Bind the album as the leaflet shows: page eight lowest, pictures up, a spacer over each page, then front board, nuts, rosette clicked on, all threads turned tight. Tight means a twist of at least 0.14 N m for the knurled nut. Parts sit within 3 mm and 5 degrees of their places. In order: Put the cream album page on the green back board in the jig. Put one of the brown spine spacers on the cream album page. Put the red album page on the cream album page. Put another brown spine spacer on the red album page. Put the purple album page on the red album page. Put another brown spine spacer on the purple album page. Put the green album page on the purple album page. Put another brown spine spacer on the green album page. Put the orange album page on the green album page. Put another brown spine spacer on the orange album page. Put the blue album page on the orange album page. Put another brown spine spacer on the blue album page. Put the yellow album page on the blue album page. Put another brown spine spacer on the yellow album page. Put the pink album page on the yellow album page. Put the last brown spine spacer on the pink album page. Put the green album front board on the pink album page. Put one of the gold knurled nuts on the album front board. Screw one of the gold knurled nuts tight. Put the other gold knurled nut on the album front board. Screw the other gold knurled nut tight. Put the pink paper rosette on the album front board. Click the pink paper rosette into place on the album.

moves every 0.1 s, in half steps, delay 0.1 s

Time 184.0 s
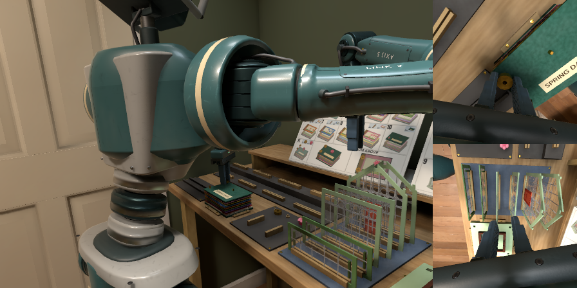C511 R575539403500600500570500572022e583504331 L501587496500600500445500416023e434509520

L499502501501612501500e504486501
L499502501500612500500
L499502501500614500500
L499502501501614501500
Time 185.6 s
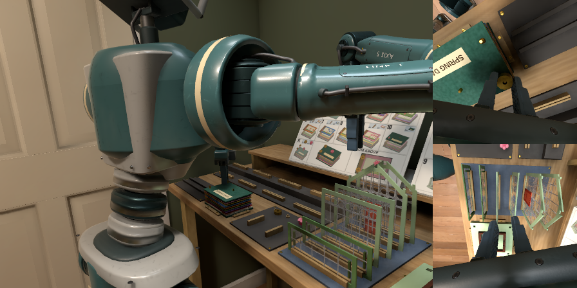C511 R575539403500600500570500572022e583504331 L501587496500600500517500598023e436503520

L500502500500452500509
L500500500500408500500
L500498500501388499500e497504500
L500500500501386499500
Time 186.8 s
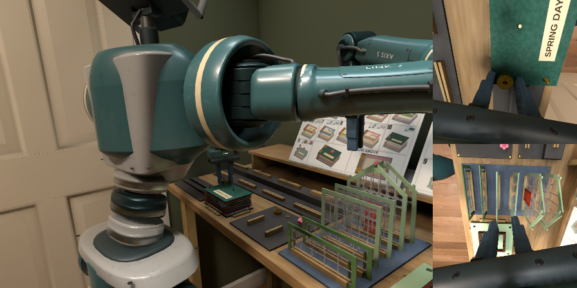C511 R575539403500600500570500572022e583504331 L501588496500600500410500456032e435508520

L500500500500384500500
L500502500500384500500
L500500500500386500500
L500498500500386500500
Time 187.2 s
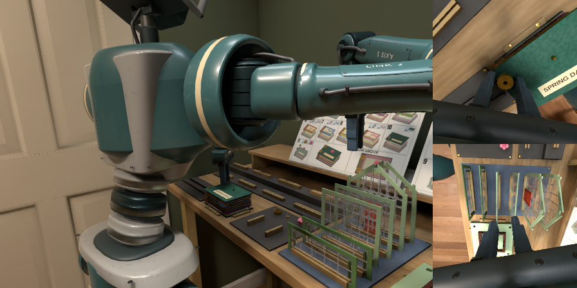C511 R575539403500600500570500572022e583504331 L501587496500600500475500403032e434509520

L500498500500386500500e497504500
L499500499500384500500
L500500500500384500500
L500500500500386500500
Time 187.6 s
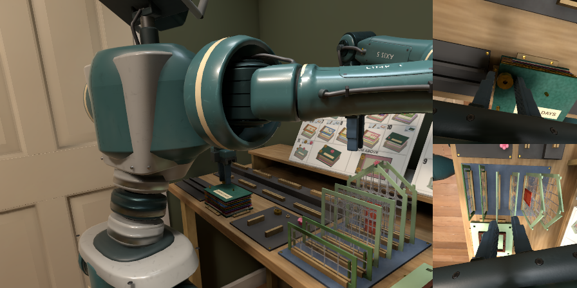C511 R575539403500600500570500572022e583504331 L501587496500600500558500419032e433511520

L500500500500386500500e499508499
L500500500500386500500
L500500500500386500500
L500500500500384500500e499508499
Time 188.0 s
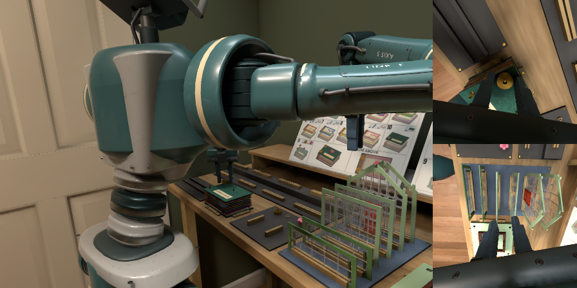C511 R575539403500600500570500572022e583504331 L501587496500600500600500491032e432513519

L500500500500384500500
L500500500500402500468
L500500500500484500500
L500500500500570500500e504490501
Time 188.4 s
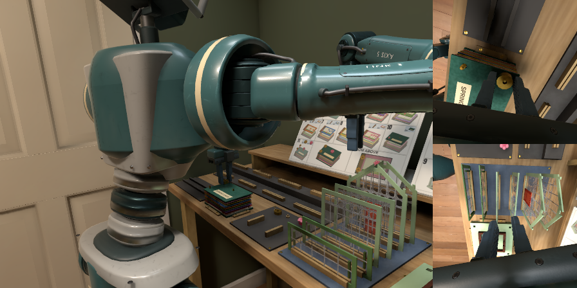C511 R575539403500600500570500572022e583504331 L501587496500600500580500560024e432516519

L500500500500612500500
L500500500500618500500
L500500500500620500500
L500500500500620500500e506482503
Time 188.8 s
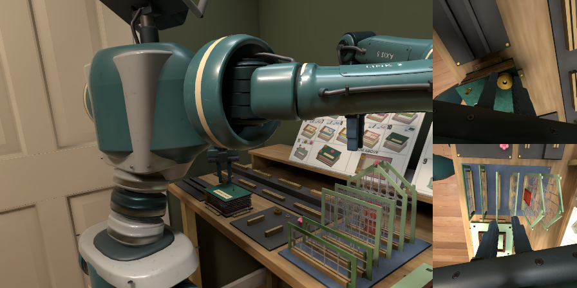C511 R575539403500600500570500572022e583504331 L501587496500600500599500483023e432514519

L500500500501618499500
L500500500501618499500
L500500500501620501500
L500500500501620501500
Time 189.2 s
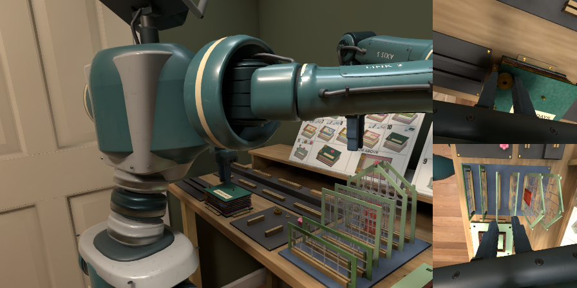C511 R575539403500600500570500572022e583504331 L501587496500600500548500412023e433511520

L500500500500618500500e501488501
L499500501500618500500
L499500501501620501500
L499500501501618501500
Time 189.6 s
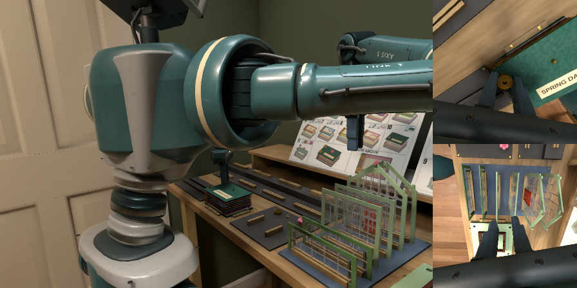C511 R575539403500600500570500572022e583504331 L501587496500600500461500408023e434509520

L499500501501618501500e504486501
L499500501500618500500
L499500501500618500500
L500500503501618501500
